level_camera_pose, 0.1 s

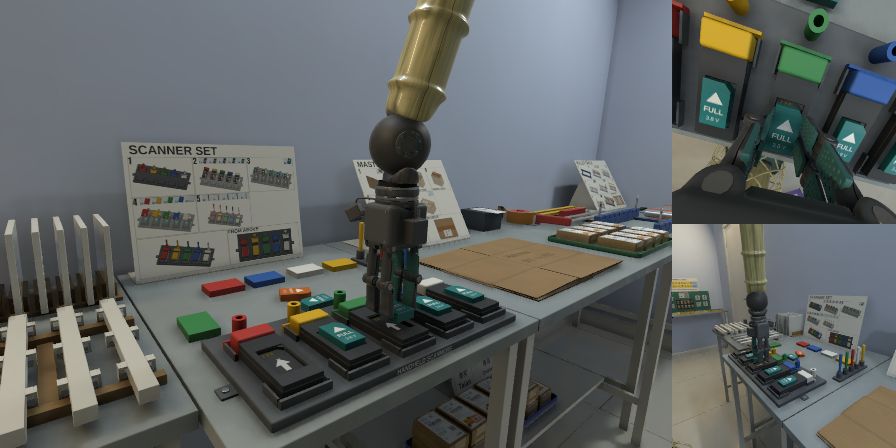R 90 223 571, 0 100 0, 79 0 61, 35. Base. Camera 297, 0 19 98, 100 -2 0
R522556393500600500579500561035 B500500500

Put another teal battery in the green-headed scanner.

R523558393500600500579500561025
